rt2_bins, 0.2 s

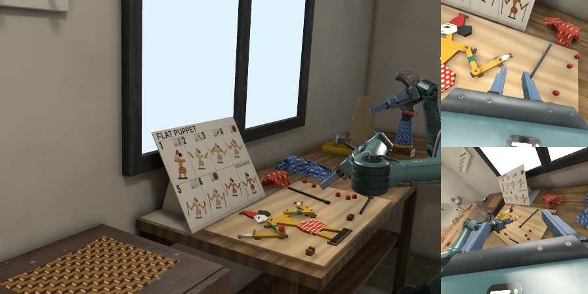R 348 -213 319, 68 67 -29, 55 -73 -40, 110. L 461 101 93, 71 -5 -71, -8 -100 0, 33. Base. Camera 194 1544 514, 39 -89 -22, -91 -41 4

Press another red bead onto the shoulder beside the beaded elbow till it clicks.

0 128 128 128 128 128 128 0 122 92 128 127 129 122 179 128 128 128
